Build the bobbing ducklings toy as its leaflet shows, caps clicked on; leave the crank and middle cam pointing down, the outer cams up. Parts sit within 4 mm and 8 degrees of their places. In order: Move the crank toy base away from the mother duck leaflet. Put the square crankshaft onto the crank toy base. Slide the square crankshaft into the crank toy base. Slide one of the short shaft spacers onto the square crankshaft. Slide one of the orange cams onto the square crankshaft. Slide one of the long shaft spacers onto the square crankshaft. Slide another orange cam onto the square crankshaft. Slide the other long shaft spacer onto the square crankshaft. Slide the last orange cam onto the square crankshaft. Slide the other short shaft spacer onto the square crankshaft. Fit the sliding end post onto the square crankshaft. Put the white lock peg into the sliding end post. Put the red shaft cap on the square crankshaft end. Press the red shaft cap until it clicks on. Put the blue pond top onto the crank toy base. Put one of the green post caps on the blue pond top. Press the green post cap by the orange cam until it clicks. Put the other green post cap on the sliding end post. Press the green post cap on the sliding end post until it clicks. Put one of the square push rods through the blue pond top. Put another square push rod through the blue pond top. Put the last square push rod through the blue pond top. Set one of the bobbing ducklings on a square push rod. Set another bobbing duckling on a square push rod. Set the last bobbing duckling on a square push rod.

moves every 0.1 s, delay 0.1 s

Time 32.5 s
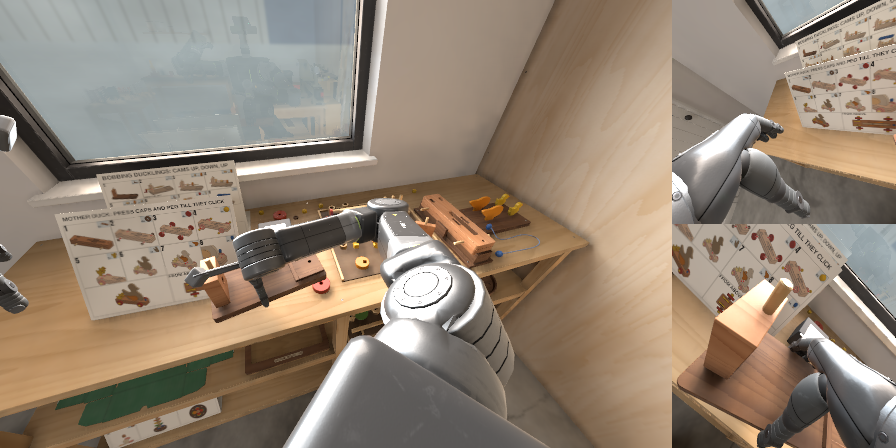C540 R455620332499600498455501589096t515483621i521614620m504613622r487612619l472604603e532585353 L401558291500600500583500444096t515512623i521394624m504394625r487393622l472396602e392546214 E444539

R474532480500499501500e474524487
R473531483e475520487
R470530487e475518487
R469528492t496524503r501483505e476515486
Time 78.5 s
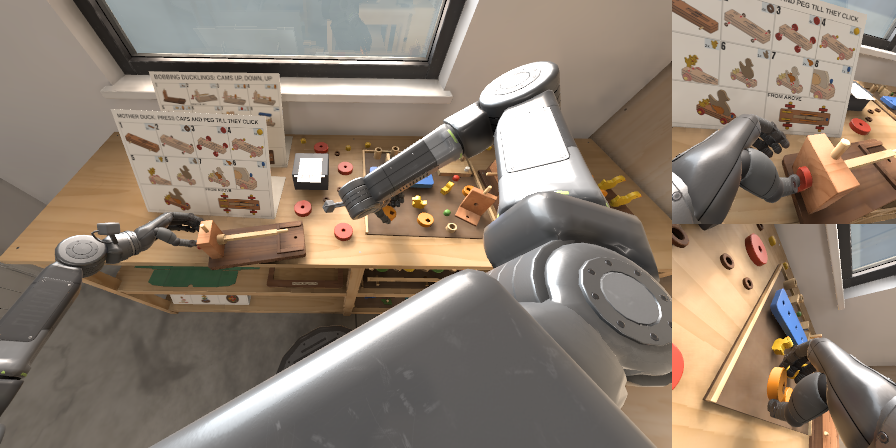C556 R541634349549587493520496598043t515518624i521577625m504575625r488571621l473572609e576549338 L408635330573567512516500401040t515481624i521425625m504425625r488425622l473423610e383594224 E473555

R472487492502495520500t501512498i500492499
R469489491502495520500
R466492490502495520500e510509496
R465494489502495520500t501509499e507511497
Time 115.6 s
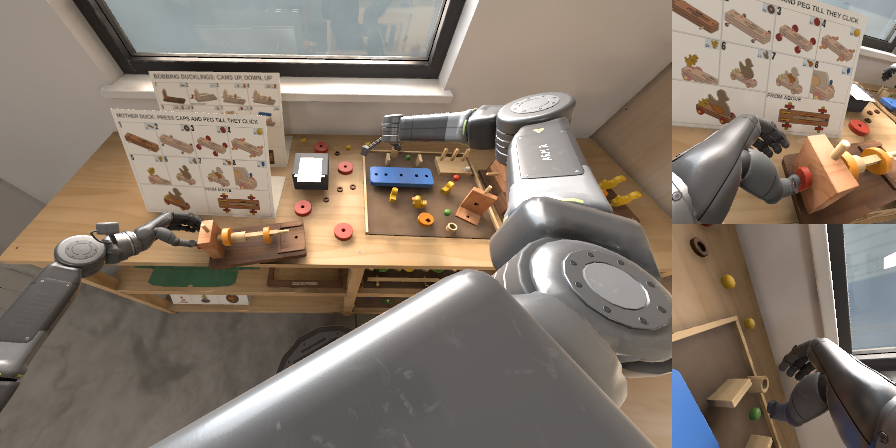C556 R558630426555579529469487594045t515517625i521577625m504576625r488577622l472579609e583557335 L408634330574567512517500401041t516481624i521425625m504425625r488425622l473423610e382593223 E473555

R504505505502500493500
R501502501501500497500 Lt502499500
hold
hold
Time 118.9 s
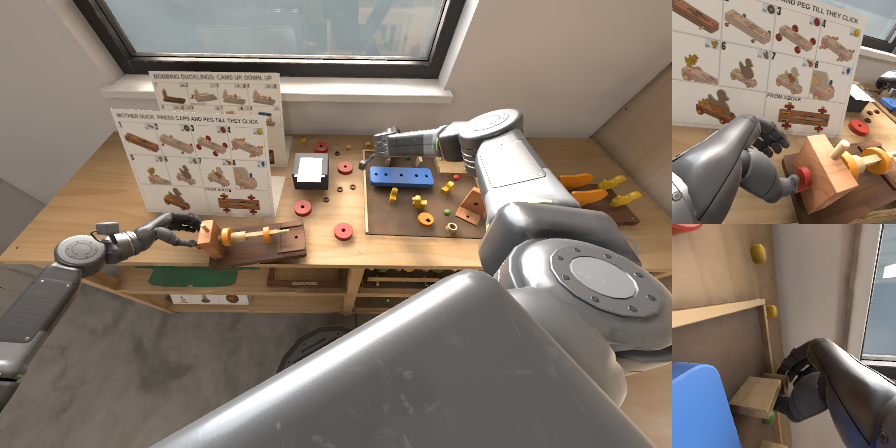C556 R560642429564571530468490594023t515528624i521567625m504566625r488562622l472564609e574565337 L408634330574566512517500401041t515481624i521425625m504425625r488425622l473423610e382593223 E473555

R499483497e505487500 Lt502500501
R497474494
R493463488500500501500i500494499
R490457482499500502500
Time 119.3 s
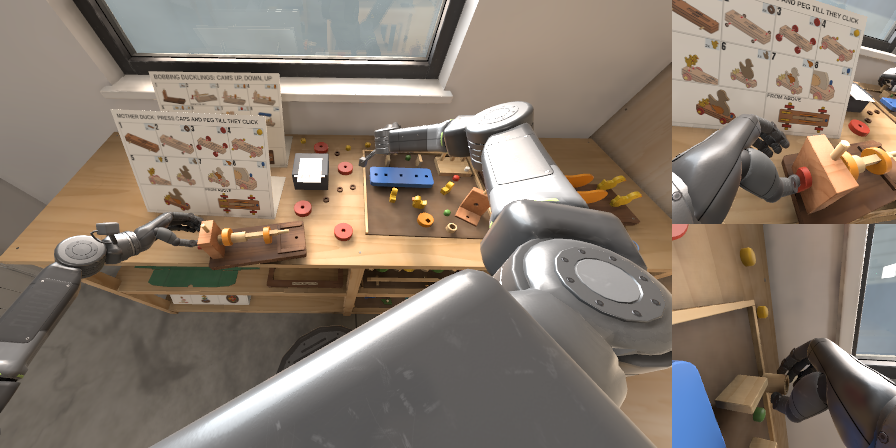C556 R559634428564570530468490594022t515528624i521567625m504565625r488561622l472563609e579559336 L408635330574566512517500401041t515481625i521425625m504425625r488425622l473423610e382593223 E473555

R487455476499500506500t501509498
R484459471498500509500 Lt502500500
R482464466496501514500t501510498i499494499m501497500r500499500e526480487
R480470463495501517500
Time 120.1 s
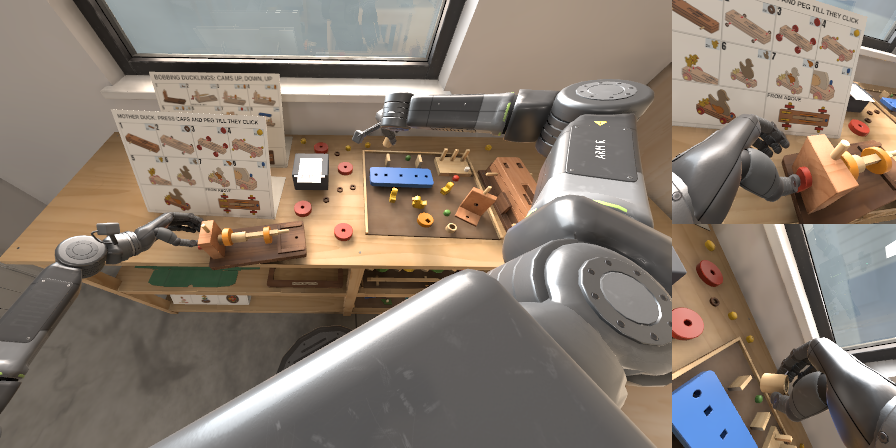C556 R543609402535591523473486595022t515529624i521566625m504565625r488560622l473562609e600549325 L408635330574566512517500401040t515481625i521425625m504425625r488425622l473423610e382594223 E473555

R473494454495501520500m501498499
R471498453495501520500t501505499i500497499
R470502453495501520500t500504499m500499500
R470505453495501520500t500503499i500498500e507502493
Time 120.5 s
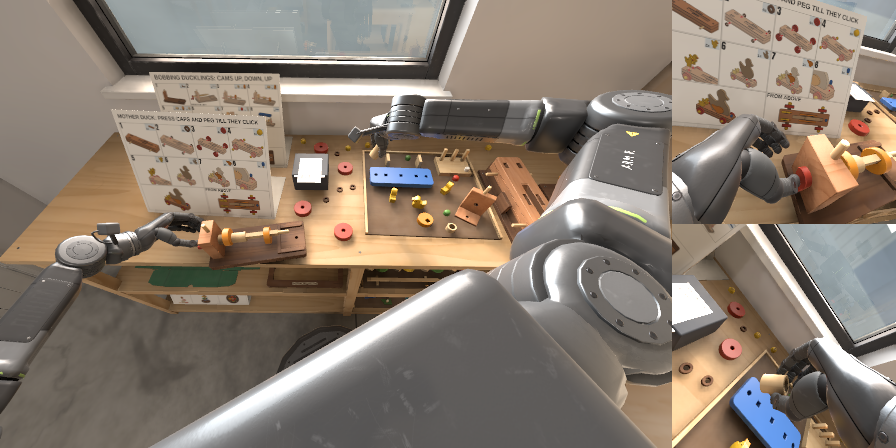C556 R533608385511598518477485596023t515528624i521566625m504564625r488560622l473562609e605549321 L408635330574566512517500401041t515481624i521425625m504425625r488425622l473423610e382594223 E473555

R469509454495501520500m500499500
R468511456495501520500 Lt502500501
R467515456495501519500
R466517457495500519500t501503499
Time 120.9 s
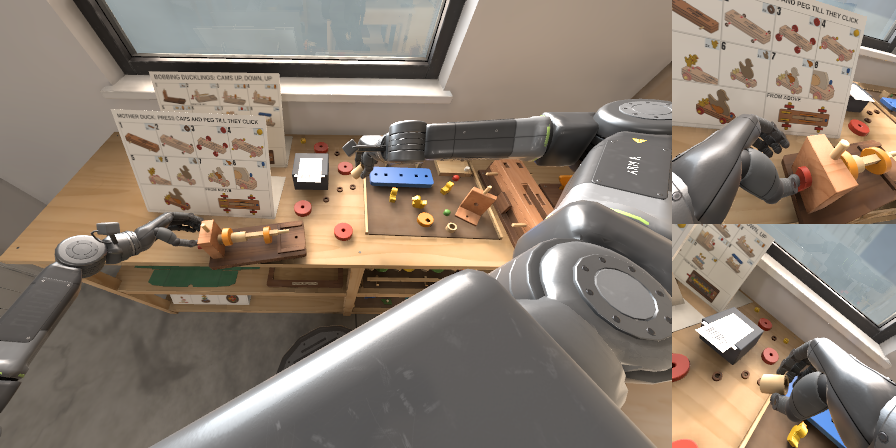C556 R517612365480597510484486598023t515527624i521567626m504565626r488560622l473562609e607552319 L408634330574566512517500401041t515481624i521425625m504425625r488425622l473423610e382593223 E473555

R465519461495500519500
R464522462495501520500e486518511
R463525465495501520500t500505499e481523513
R463527467495501520500t500508499i500496499m500498499e478528513
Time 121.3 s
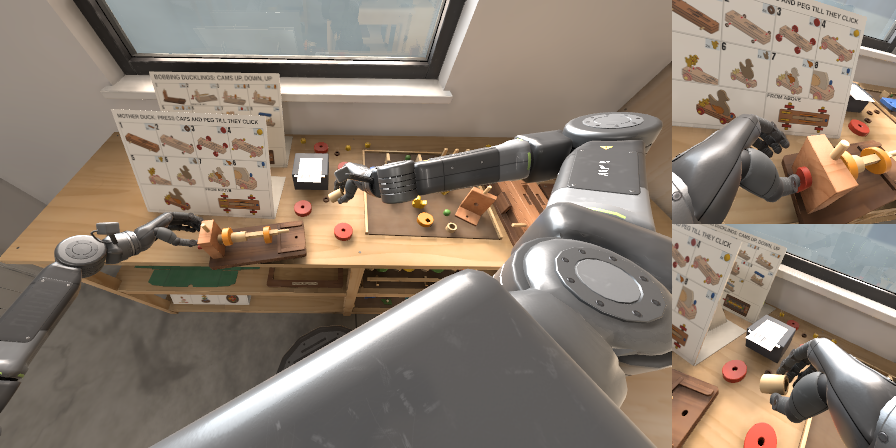C556 R502620348455589505488489599024t515527624i521566626m504565625r488560622l473562609e601560324 L408634330574566512517500401040t515481624i521425625m504425625r488425622l473423610e382593223 E473555

R465528473496501519500e477532511
R467527476496501518500t501508498i499495498m500497499r500499500
R472523482497501515500t501507499i499495499
R477519487498500512500t501505499i499496499
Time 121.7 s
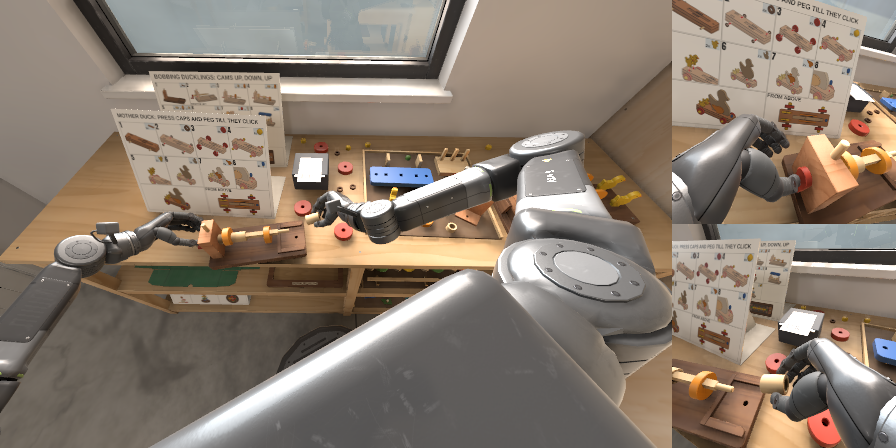C556 R488630339436577501491492599022t515528624i521566626m504565625r488560622l473562609e594570327 L408634330574566512517500401040t515481625i521425625m504425625r488425622l473423610e382593223 E473555

R485513492498500508500t500504499
R492507495499500505500i500497499m500499500 Lt501501500
R497502498t500503499
hold
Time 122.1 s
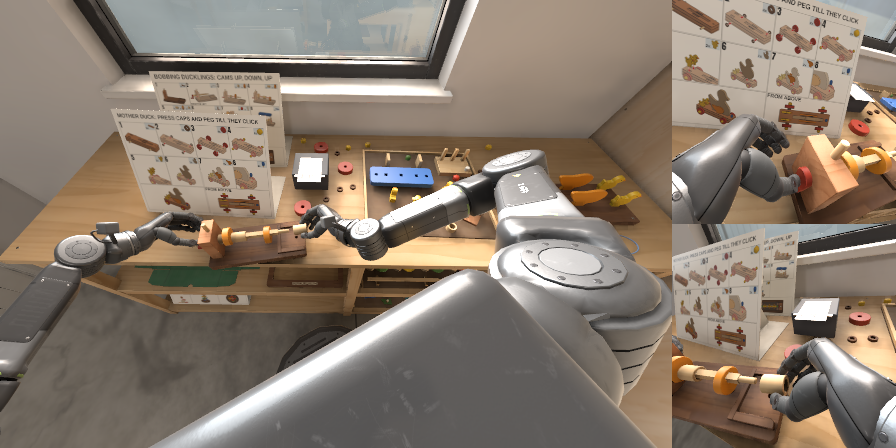C556 R481635335427568499492494599023t515527624i521566626m504564625r488559622l473562609e589578327 L408634330574566512517500401040t515481625i521425625m504425625r488425622l473423610e382593223 E473555

hold
Rt500506499
Rt501507499i500497500
Rt501508498i500496499m500498499
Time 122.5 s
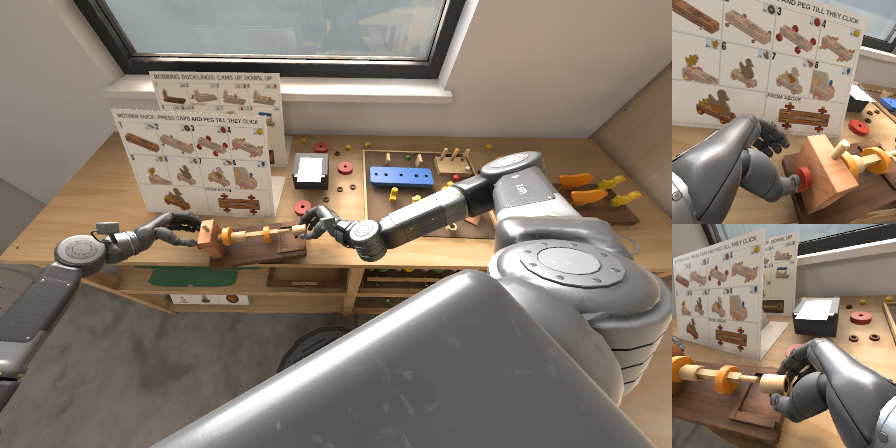C556 R480636335426568499492493599023t515527624i521566626m504564626r488559622l473562609e589579327 L408634330574566512517500401041t515481624i521425625m504425625r488425622l473423610e382593223 E473555

Rt501506499
R500500500500500501500t500504499i500496499
R498500500499500503500
R495500500499499506500m500499500
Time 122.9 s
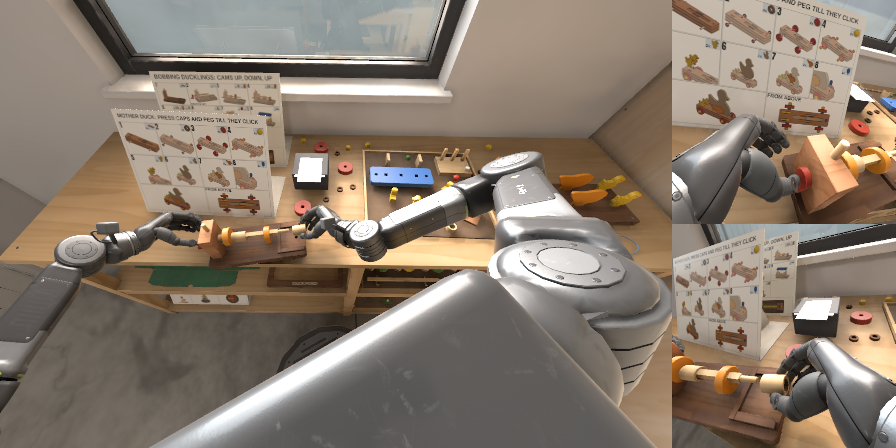C556 R480636335426567499492493599023t515527624i521566625m504564625r488559622l473562609e589579326 L408634330574566512517500401041t515481624i521425625m504425625r488425622l473423610e382593223 E473555

R493500501499498507500
R491500500e497509497
R488499498500499502500e493511498 Lt501500500
R485499497500500501500e488511501
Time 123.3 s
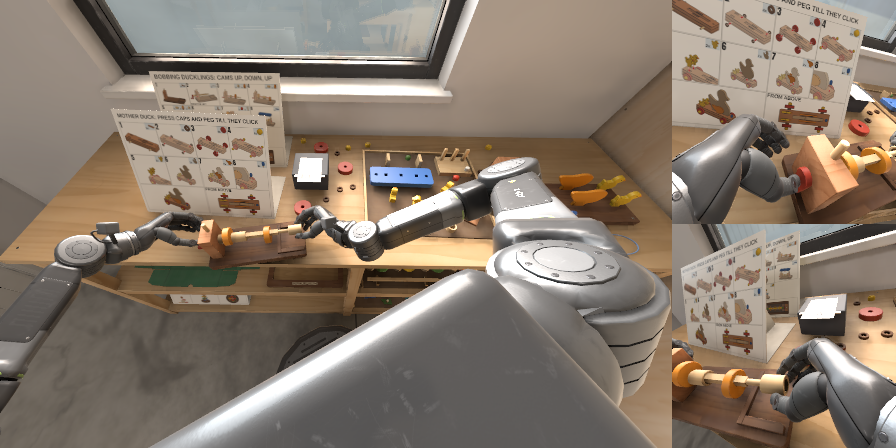C556 R476636335421562496491494599023t515527624i521566626m504564625r488559622l473562609e589582325 L408634330574566512517500401041t515481624i521425625m504425625r488425622l473423610e382593223 E473555

R484499497t501504499i500497499e485508504
R485499497
R487498497
R486497496500500499500t501506499
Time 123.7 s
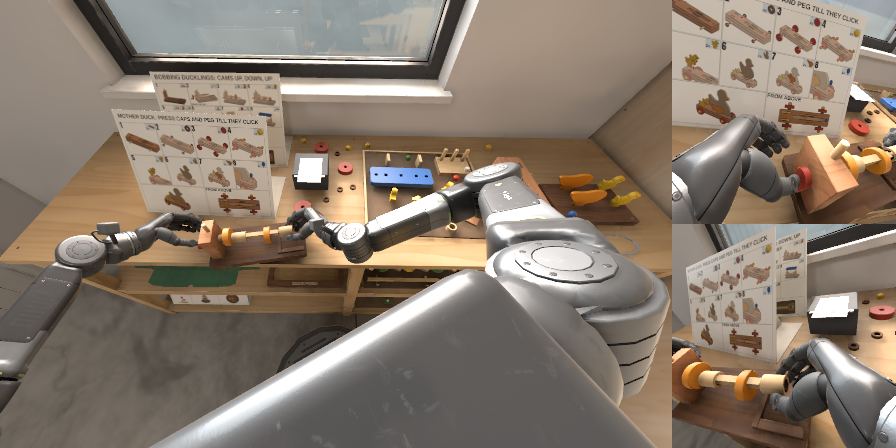C556 R469636334421561497491494599023t515527624i521566625m504564625r488559622l473562609e582586327 L408635330574566512517500401040t515481624i521425625m504425625r488425622l473423610e382593223 E473555

R484496495500501499500t501507498i500496499m500498499
R479496494500501499500t501508498
R475497494e472506507 Lt500501500
R473497495500500499500t501508499i499494499
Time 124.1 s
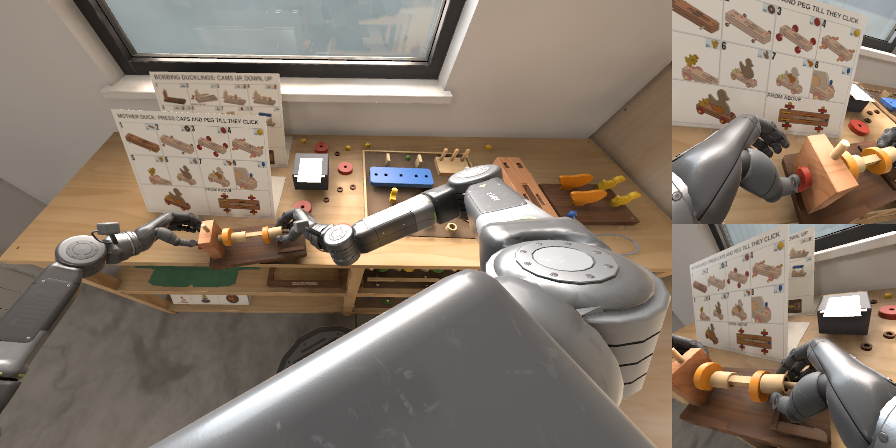C556 R461635332422562497492494599022t515528624i522567625m504564625r488559622l473562609e573589329 L408635330574566512517500401041t515481624i521425625m504425625r488425622l473423610e382593223 E473555

R475497495t501509498m500498499
R482498496
R489499497t501507499
R495499499t501505499i500495499 Lt500499500
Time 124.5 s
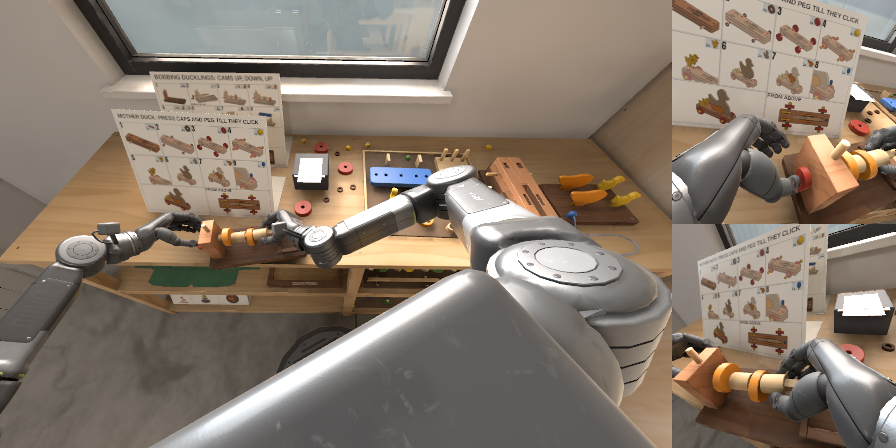C556 R453635330422563497492494599022t515529624i521567626m504564625r488559622l473562609e566590330 L409635330574566512517500401041t515481624i521425625m504425625r488425622l473423610e383594223 E473555

Rt501504499i500496499
Rt501504499m500499500
Rt501503499i500497499
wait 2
Rt501505499
R502499500t501507499i499496500
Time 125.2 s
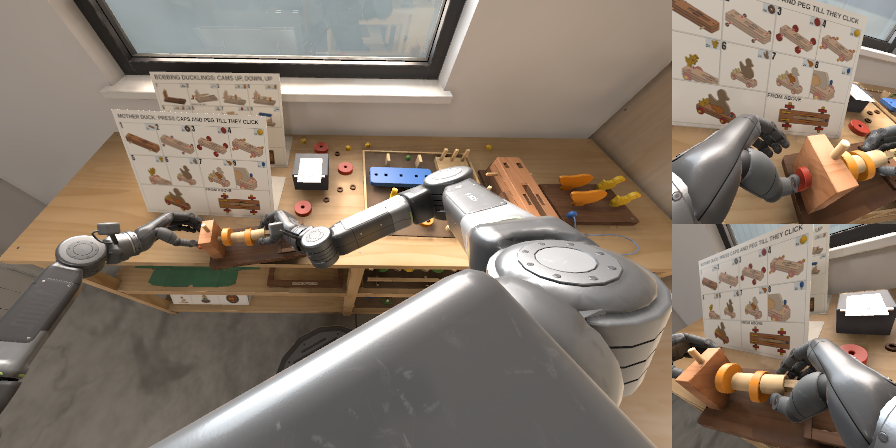C556 R452635330422563497492494599023t515527624i521566625m503564625r488559622l473562609e564591330 L408635330574566512517500401040t515481624i521425625m504425625r488425622l473423610e382594223 E473555

Rt501508498i499495499m501498499
hold
Rt501505499i500495499l500499500
Rt500504499i500496499
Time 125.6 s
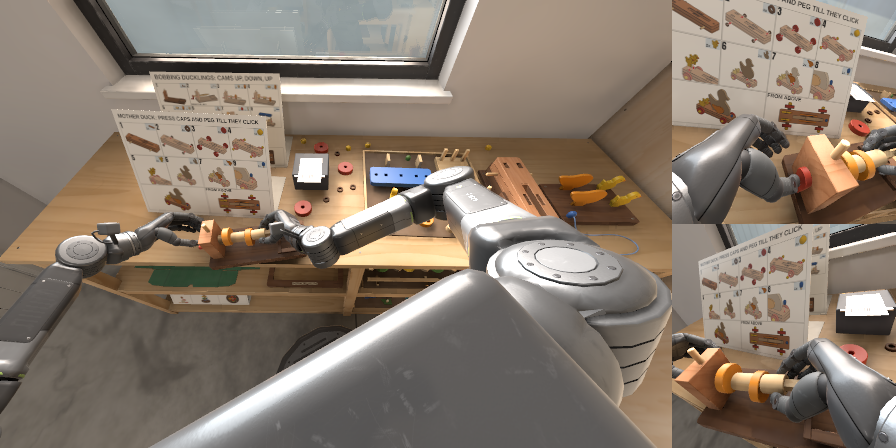C556 R452635330422563497492494599022t515528624i521566626m504564625r488559622l473561609e565591330 L409635330574566512517500401040t515481624i521425625m504425625r488425622l473423610e383594223 E473555

hold
Rt500502500i500498500m500499500
Rt500501500i500501500m500501500l500501500
R502498500t500499500r500501500l500502500
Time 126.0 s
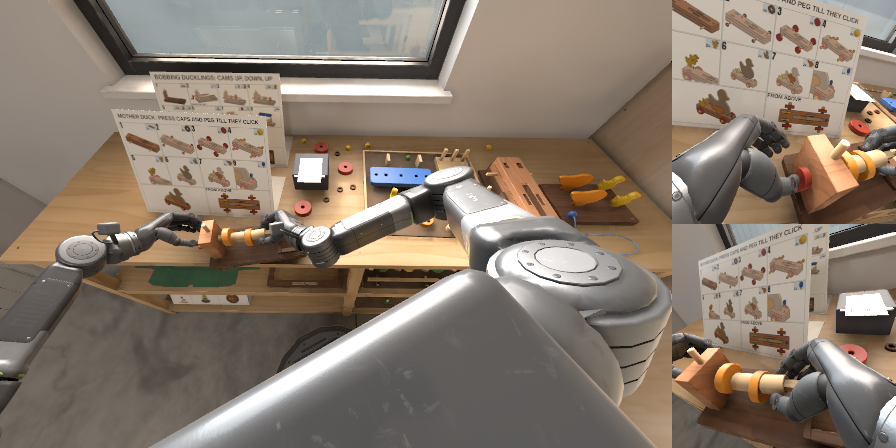C556 R452635330422563497492494599023t515527624i521566626m504564625r488559622l473561609e565591330 L408635330574566512517500401040t515481624i521425625m504425625r488425622l473423610e383594223 E473555

Ri500502500m500502500r500502500l500503500
R502497499t500498500i500502500m500502500r500503500l500503500
R502498499t500497500i500503500m500503500r500504500l500503500
R505496500t500493500i500507500m500508500r500510500l500510500
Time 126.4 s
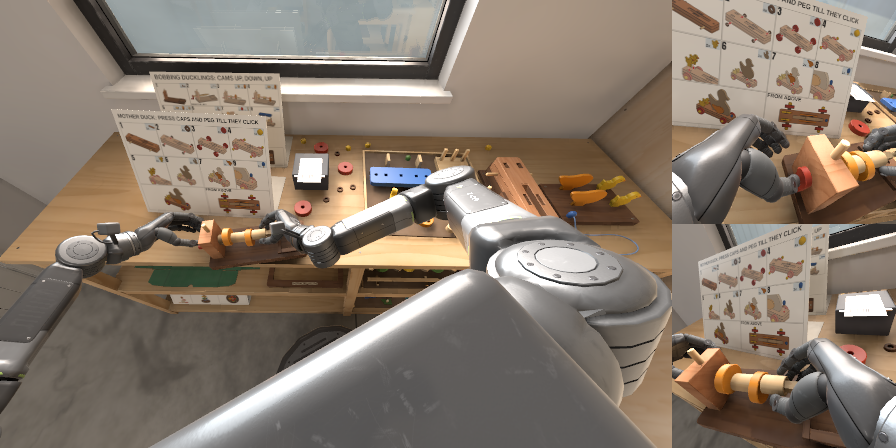C556 R453634330422563497492494599028t515525624i521569626m504567625r488562622l473564609e565591330 L408635330574566512517500401040t515481624i521425625m504425625r488425622l473423610e382594223 E473555

R508494500r500511500l500511500
R515489500t500496500i500504500r500510500l500511500
R525486501e523485502
R536484503500501499500t500497500i500502500m500504500r500505500l500505500
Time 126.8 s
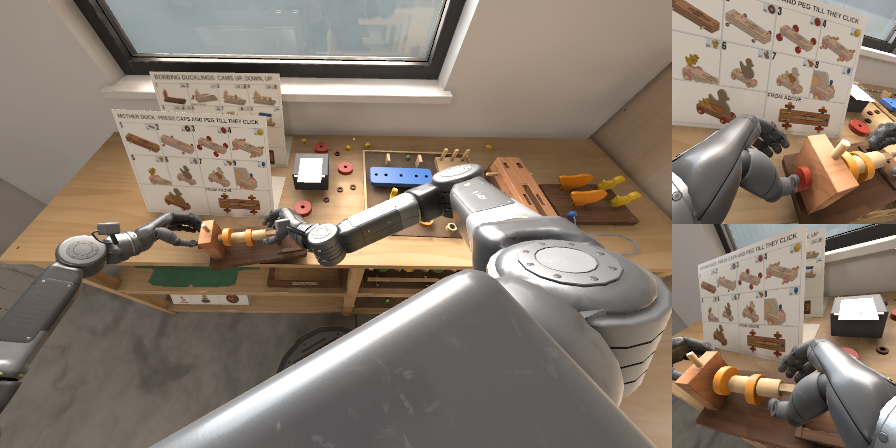C556 R457632331422563497492494599040t515519624i521575626m504574626r488573622l473576609e568589330 L409635330574566512517500401040t515481624i521425625m504425625r488425622l473423610e383594223 E473555

R544485504t500492500i500508500m500509500r500509500l500507500
R547486505498502497500t500488500i500511500m500512500r500512500l500509500
R547488506496504494500e539472492
R541490506494506491500e528472495
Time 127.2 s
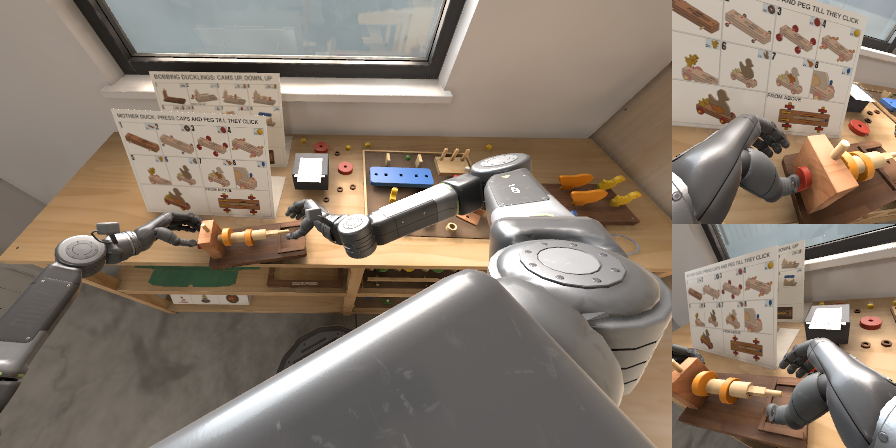C556 R475626333424565498494496600058t514511624i521583626m504584626r488584622l472585610e584581328 L408634330574566512517500401040t514480624i521425625m504425625r488425622l473423610e382593223 E473555

R535493506493508488500l500502500e518476498
R530495505492509486500l500502500 Lt501501500
R528495504491510485500l500502500
R527496504491510484500
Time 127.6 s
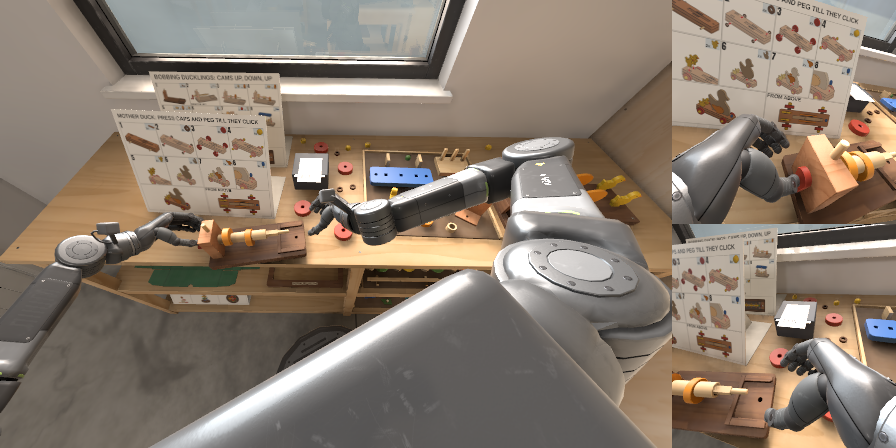C556 R489624335436577499506506600064t515507624i521586626m504586626r488587622l472588609e593571327 L408634330574566512517500401040t515480624i521425625m504425625r488425622l473423610e382593223 E473555

R527496504491510484500
R528497505491510484500
R529497506491510485500
R529497506491510485500e499488502
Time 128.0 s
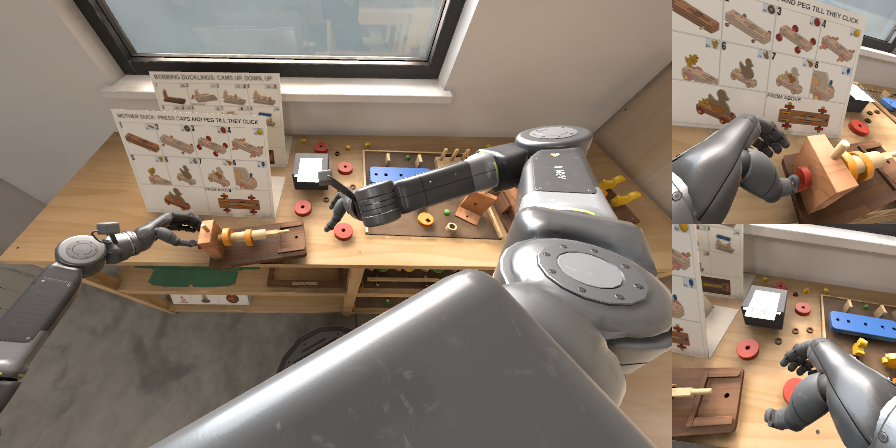C556 R503623337456590496525517595064t515507624i521586626m504586626r488587622l472589609e594564328 L408634330574566512517500401041t515481624i521425625m504425625r488425622l473423610e382593223 E473555

R529498506491511484500e498488504
R528499506491510484500e497490504
R529500506491510484500e498492503 Lt502500500
R529500506491510485500
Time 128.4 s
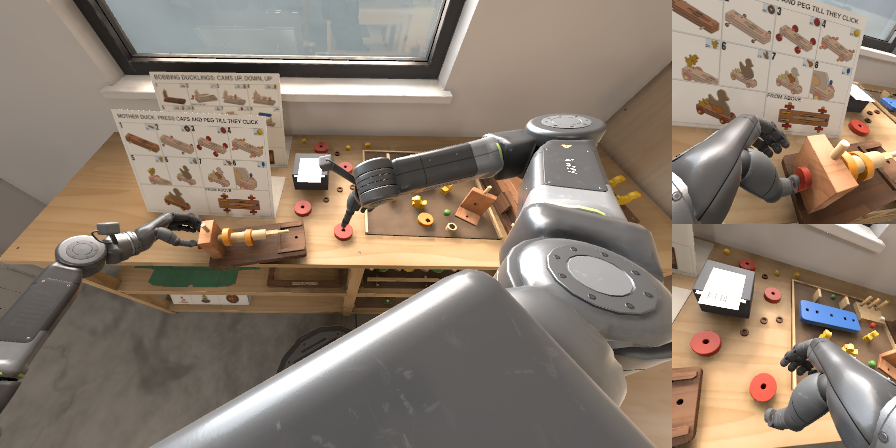C556 R514623339473596490540521589064t515507624i521586626m504586626r488587622l472589609e594561329 L408635330574566512517500401041t515481624i521425625m504425625r488425622l473423610e382593223 E473555

R529500506491510485500
R528500506491510485500 Lt501500501
R528501507491510484500
R528501507491511484500
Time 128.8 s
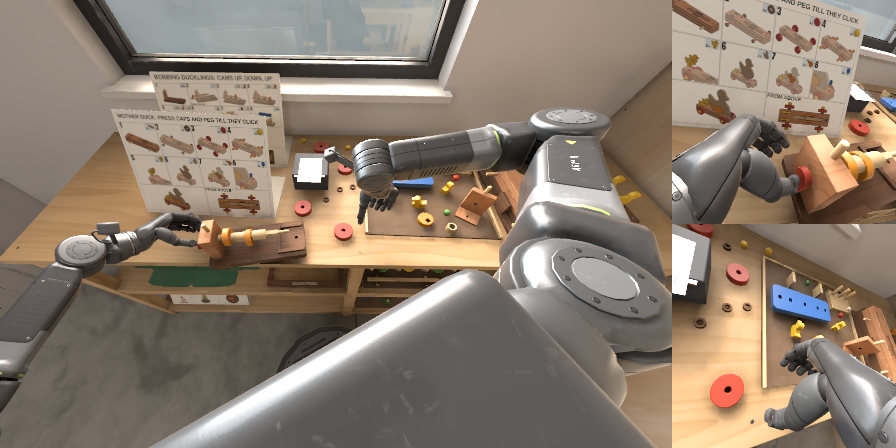C556 R526623342491597480557522579064t515507624i521586626m504586626r488587622l472589609e594559329 L408635330574566512517500401041t515481625i521425625m504425625r488425622l473423610e382593223 E473555

R528502506492510485500 Lt502500500
R528503506491510485500
R528504506491510485500e493494505
R526504506491510485500e491488507
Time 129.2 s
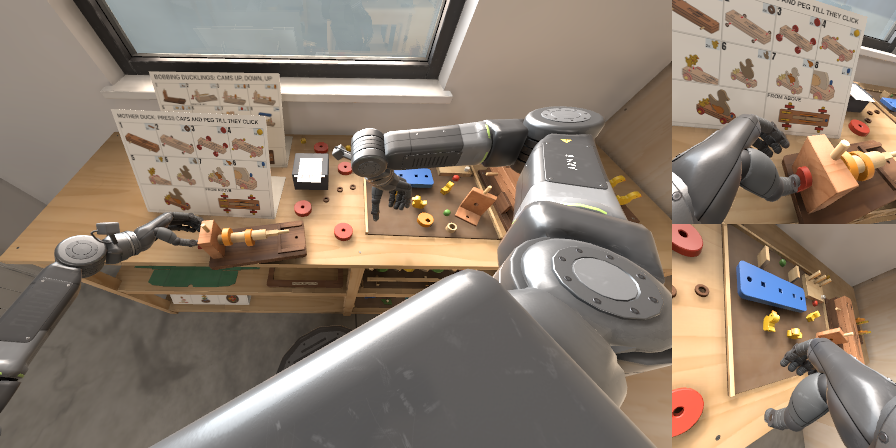C556 R540625344510593465574516565064t515507624i521586626m504586626r488587622l472589609e592558331 L408634330574566512517500401041t515481625i521425625m504425625r488425622l473423610e382593223 E473555

R526503506492510485500e488486508
R525504506491510484500e485488509
R525505506491510484500e484489509
R525506506492510485500e485490508
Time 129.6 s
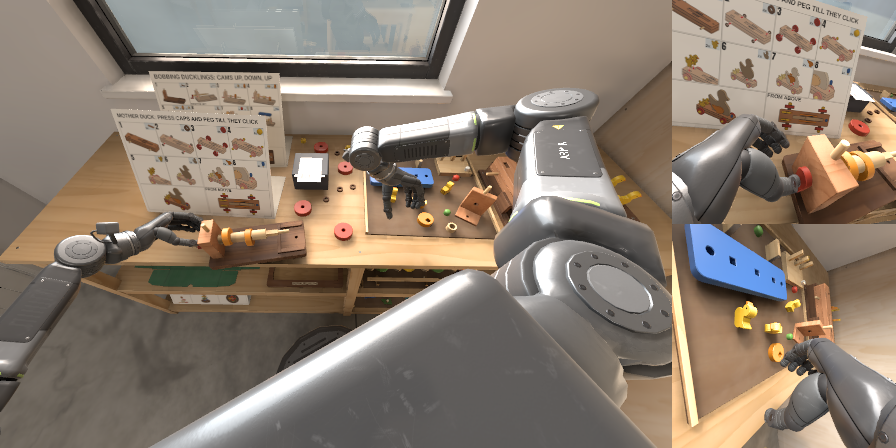C556 R549626346522586453584508554064t515507624i521586626m504586626r488587622l472589609e588554333 L408634330574567512517500401041t515481625i521425625m504425625r488425622l473423610e382593223 E473555

R526507506492510486500e486494507
R530510506493509487500e489500505
R534513507494507489500e497505501
R536517506496504493500e502508499 Lt501500499
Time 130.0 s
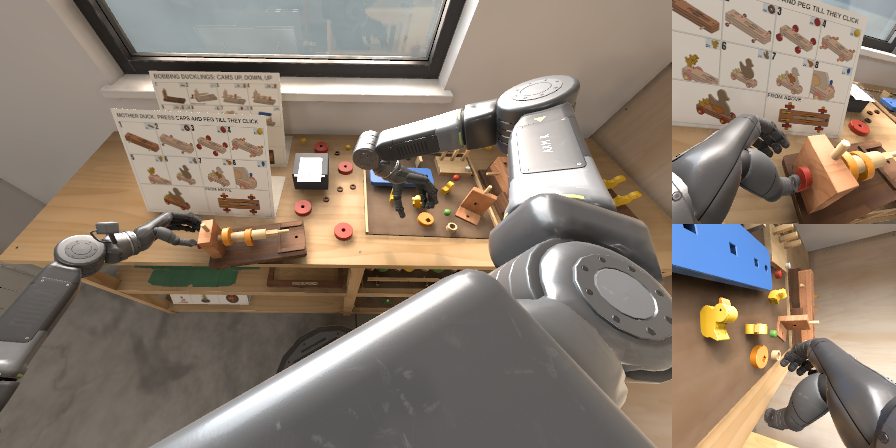C556 R563630349531574440591495541064t515507624i521586626m504586626r488587622l472589609e582552336 L408634330574566512517500401041t515481625i521425625m504425625r488425622l473423610e382593223 E473555

R533519505498502496500
R526516504499501498500
R517512502
R508506501
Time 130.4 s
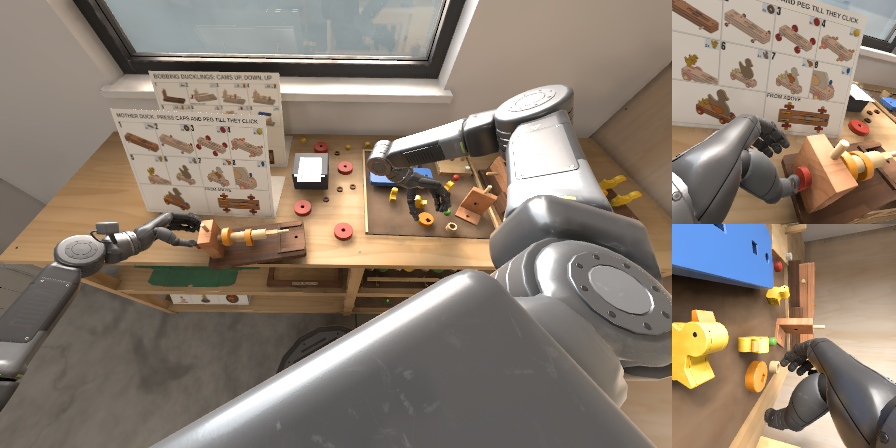C556 R574637351532570437592493538064t515507624i521586626m504586626r488587622l472589609e584555335 L408634330574567512517500401041t515481624i521425625m504425625r488425622l473423610e382593223 E473555

hold
Lt502499501
R500499499
hold
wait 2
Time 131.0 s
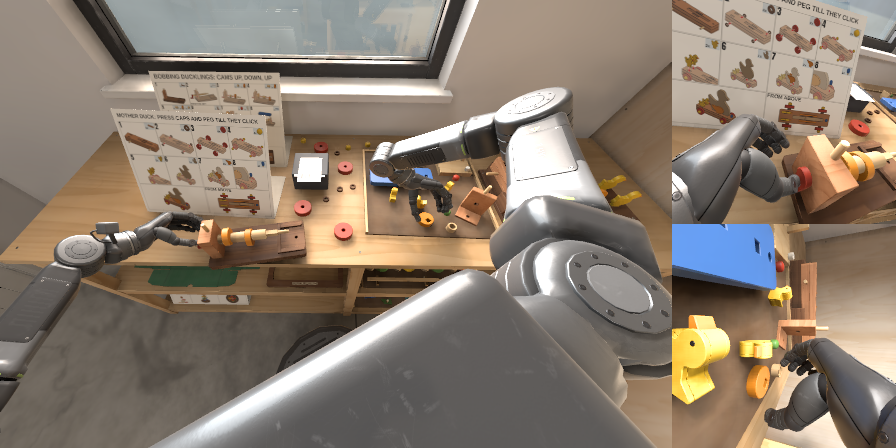C556 R574638351532571437592493539064t515507624i521586626m504586626r488587622l472589609e584556334 L408634330574566512517500401041t515481625i521425625m504425625r488425622l473423610e382593223 E473555

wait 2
R499499498
hold
R500499499
hold
R501500500
R501505500500502500500
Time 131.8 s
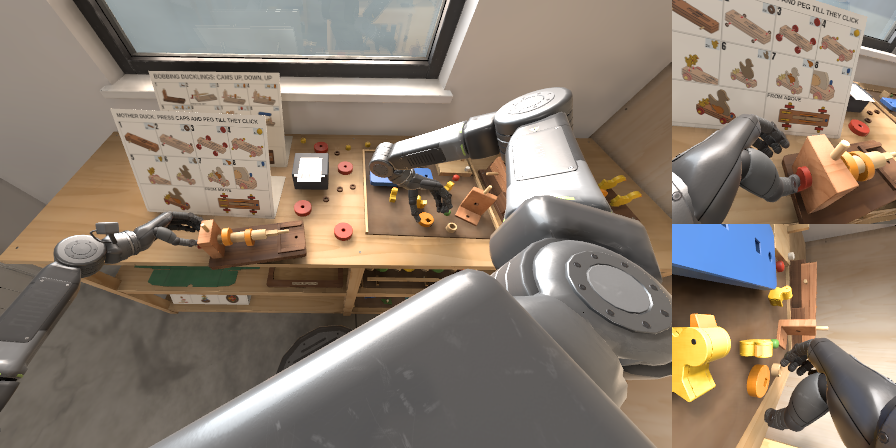C556 R574638351532571437592493539064t515507624i521586626m504586626r488587622l472589609e584556335 L408634330574566512517500401041t515481625i521425625m504425625r488425622l473423610e382593223 E473555

R501511501500504500500
R501515501500504500500
R501516501500503500500t500503500i500499500m500497500r500497500l500499500
R500511500t500509500i500493500m500491500r500492500l500494500
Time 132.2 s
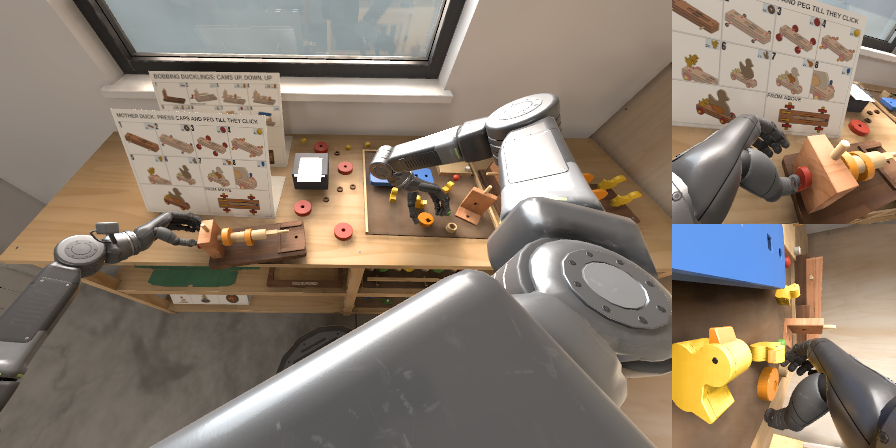C556 R574643352529571435594493534064t515507624i521586626m504586626r488587622l472589609e583558335 L408634330574566512517500401041t515481625i521425625m504425625r488425622l473423610e382593223 E473555

R500505499t500512500i500490500m500488500r500489500l500490500
R500501499t500505500i500490499m500495499r500495500l500490499
Rt500503500i500495500m500495500r500495500l500497499
Rt500498500i500499500m500499500l500497500
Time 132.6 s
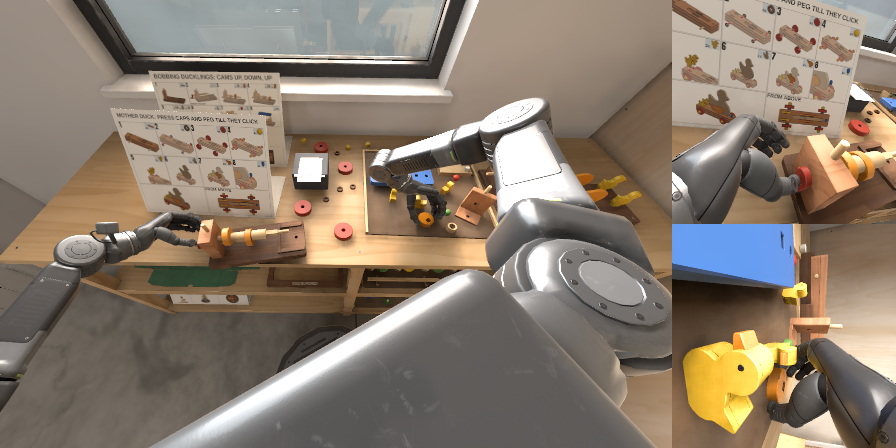C556 R574645352529571435594493534046t514515624i521576625m504577625r488577622l473577609e581560336 L408634330574566512517500401040t515481625i521425625m504425625r488425622l473423610e382593223 E473555

Rt501505500i500498500m500498500r500493500l500495500
Rt501509499i500496499m500498499 Lt502500499
Rt501512499i499494499m500498499
Rt501509499i499493499
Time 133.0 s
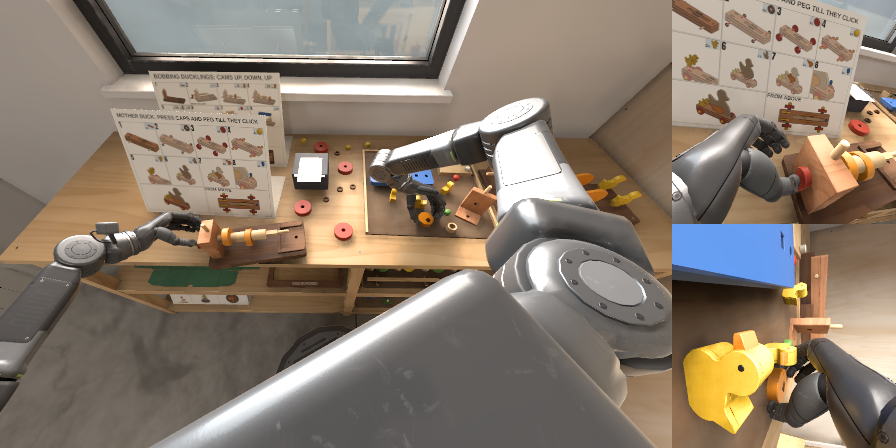C556 R574645352529571435594493534043t515518624i521576625m504574625r488571622l473573609e581560336 L408634330574566512517500401041t515481624i521425625m504425625r488425622l473423610e382593223 E473555

Rt501510499i499490499m500497500r500498500l500498500
Rm500496500r500498500
R500498499t501509499i500491499m500497500r500498500l500498500 Lt502499501
R501495499t500507499i500493499m500499500
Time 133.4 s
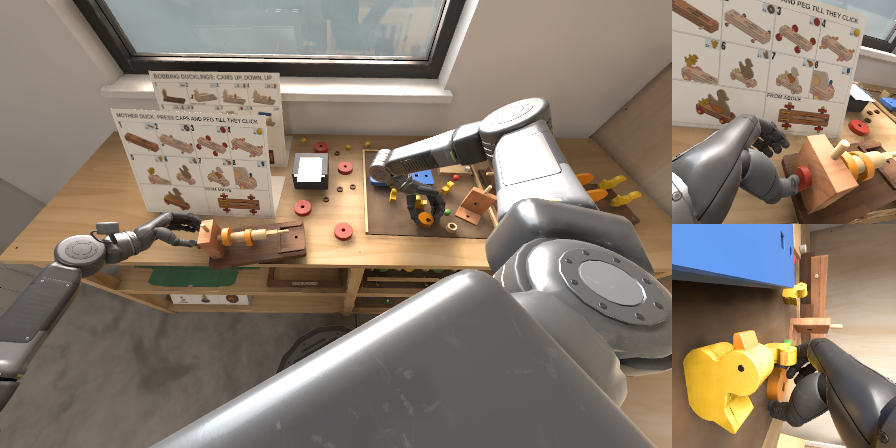C556 R574645352529571435594493534041t515518624i521576626m504572625r488569622l472571609e581560335 L408634330574566512517500401041t515481624i521425625m504425625r488425622l473423610e382593223 E473555

R500490499501500502500t500505499i500494499m500501500
R498483499501499503500t500504499i500495499
R495477498503497506500t501503499i500496499
R490472497504494510500t501502500
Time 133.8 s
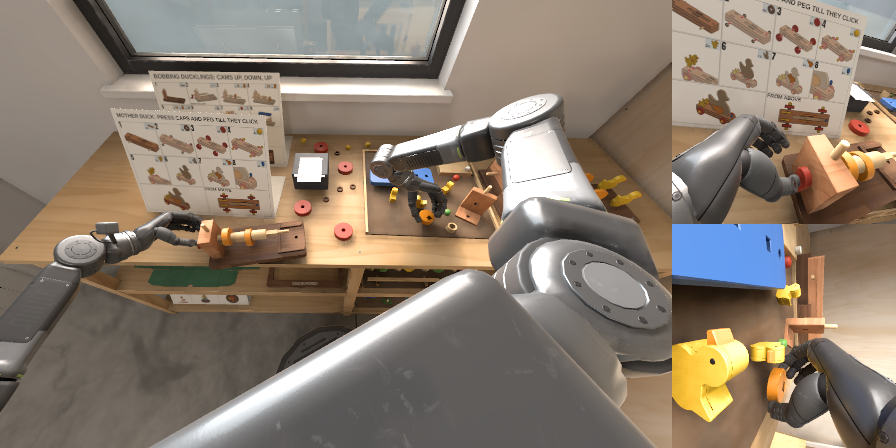C556 R573639351527573437593496535042t514517624i521576625m504572625r488568622l472570609e585556334 L408634330574566512517500401040t515481624i521425625m504425625r488425622l473423610e382593223 E473555

R486471495506492513500t501503500e524479488
R481472494506491515500t501506500i499494500m500499500
R477475493507491516500t501509499
R473479493507491516500
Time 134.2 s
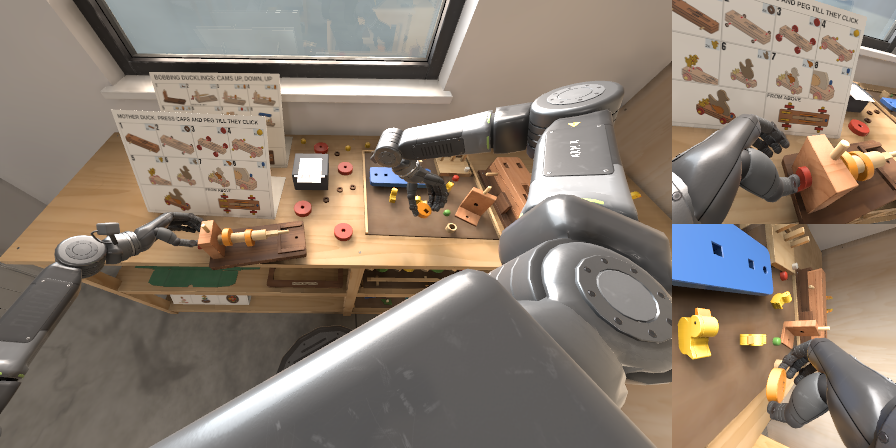C556 R565629350518583447588511547042t515517624i521575626m504572625r488568622l472570609e595550329 L408635330574566512517500401040t515481624i521425625m504425625r488425622l473423610e382594223 E473555

R470482492507491517500t500507499i500494499m500499500r500499500l500499500
R467485492506491517500t500505500i500494499
R463487492507491517500t500503500i500495499
R461490491507491516500
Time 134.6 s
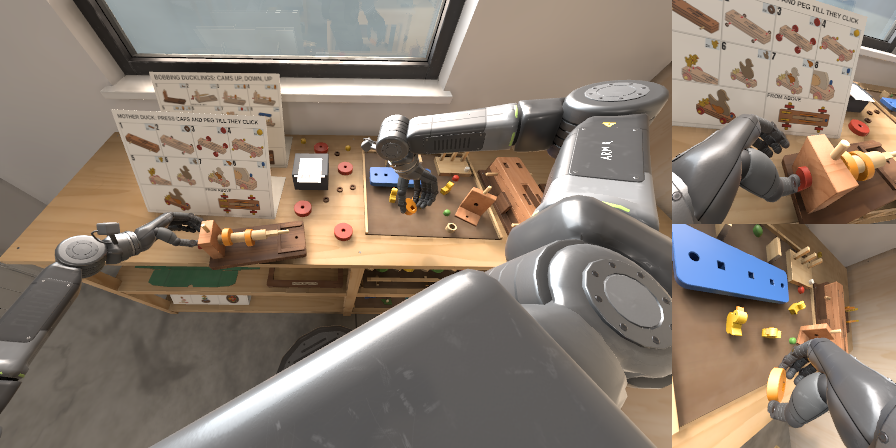C556 R551624348504590457576525560042t514517625i521575626m504571625r488567622l472570609e599548326 L408635330574566512517500401040t515481624i521425625m504425625r488425622l473423610e382594223 E473555

R459493490507491516500i500496499m500501500e499496501
R458496490507491517500t500503500e497496502
R456497491507491517500i500497500 Lt502500500
R456499490507491517500
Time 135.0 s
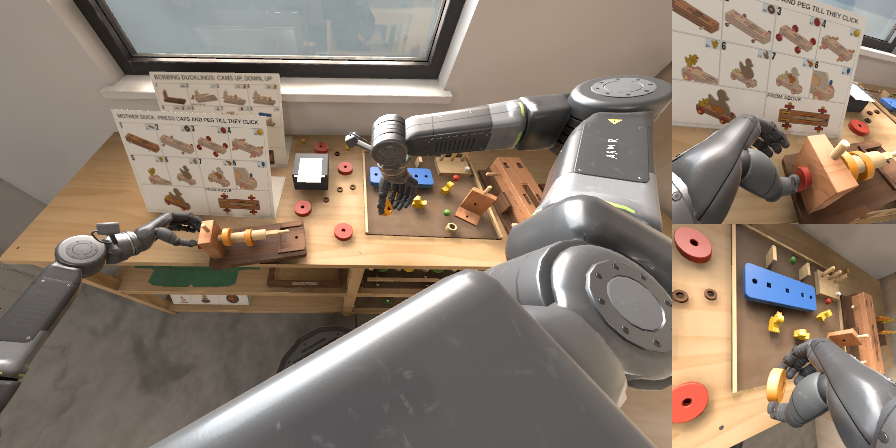C556 R533622344488593466561534572043t514516625i521575625m504572625r488567622l472570609e598547327 L408635330574566512516500401040t515481624i521425625m504425625r488425622l473423610e382593223 E473555

R455501490507490517500t501503500
R455503490507490517500
R456505491507491517500
R457506491507491517500e487506508
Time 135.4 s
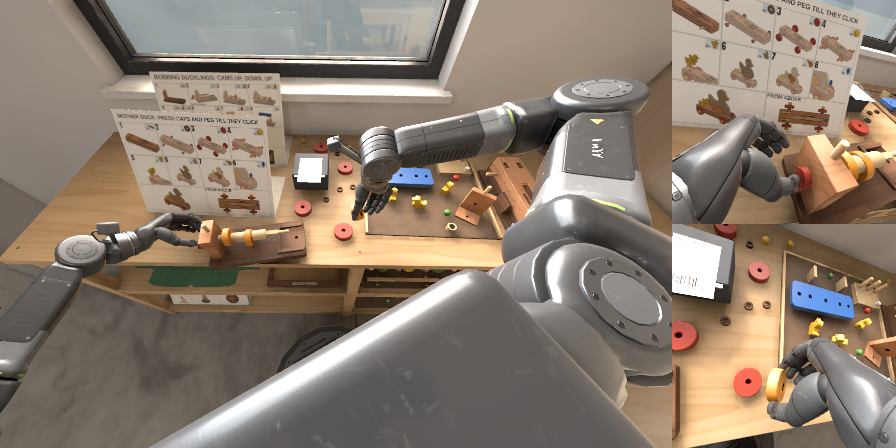C556 R516623341473592472544538581043t514516625i521575626m504572625r488567622l472570609e595548329 L408635330574566512517500401040t515481624i521425625m504425625r488425622l473423610e382593223 E473555

R458508491507491516500
R459509492507491516500
R460510493508491517500
R463510493508491517500
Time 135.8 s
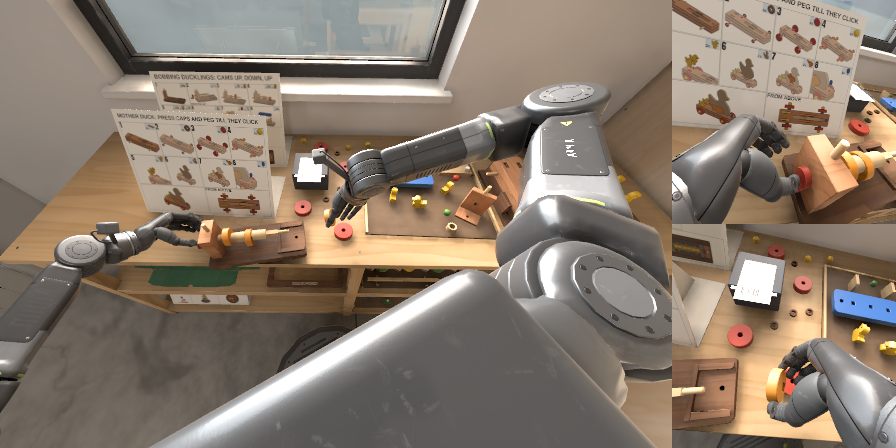C556 R498626338456586476524538589043t515516625i521575626m504572625r488567622l472570609e590552332 L408634330574566512517500401040t515481624i521425625m504425625r488425622l473423610e382593223 E473555

R466511493507491517500 Lt501500500
R468512494507491517500t500502499e492520502
R472512495507492516500
R478510496507492515500
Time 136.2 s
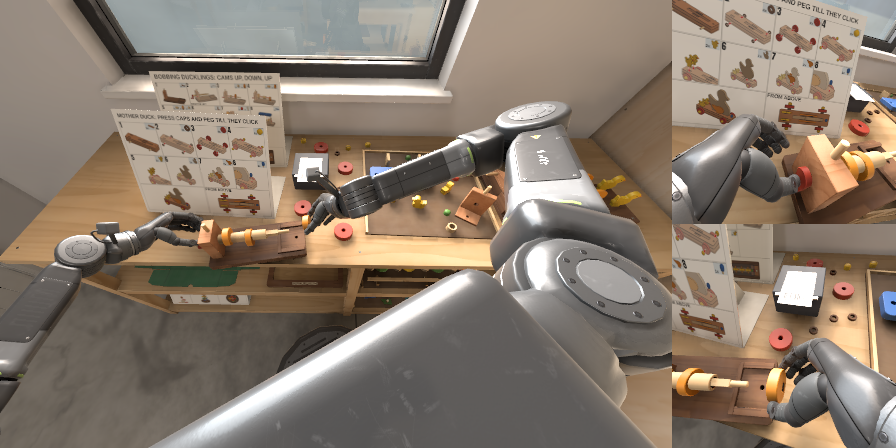C556 R483630336440576477503532595043t514516625i521575626m504572625r488567622l472570609e585560334 L408634330574566512517500401041t515481624i521425625m504425625r488425622l473423610e382593223 E473555

R485508497505494512500
R491506498503496508500t501505500
R496503499502498504500t501506500i500496499m500499500
hold
